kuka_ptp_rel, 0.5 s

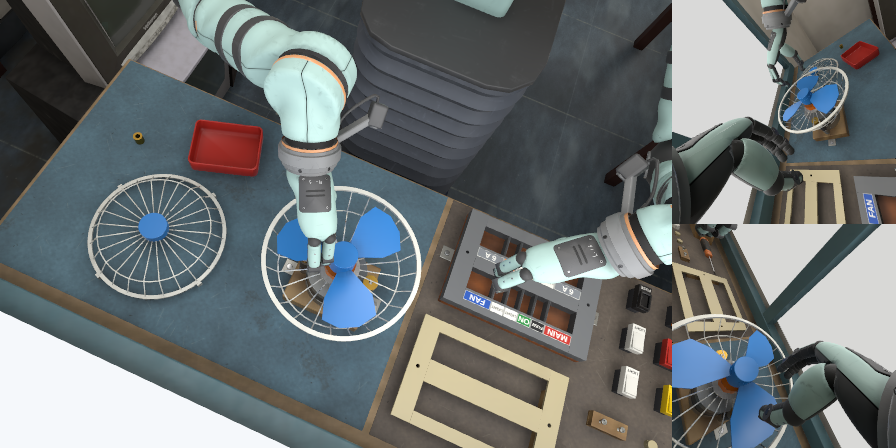R joints 51 30 -38 102 67 -98 61, 519 -58 212, 0 -1 -100, 89 45 0, 46, tips 12 10 104, 20 68 105, 5 69 105. L joints 34 30 -5 110 96 -119 24, 475 184 244, 0 0 -100, -61 79 0, 21, tips 12 -23 104, 20 -56 106, 5 -56 105. Torso joints 299. Base. Camera 714 -15 756, -38 -5 -93, -38 92 11

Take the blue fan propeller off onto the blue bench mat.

R: PTP_REL {A1 -0.88, A2 -4.95, A3 -4.11, A4 -4.90, A5 -6.13, A6 6.30, A7 -4.04}
L: GRIP(21.6)
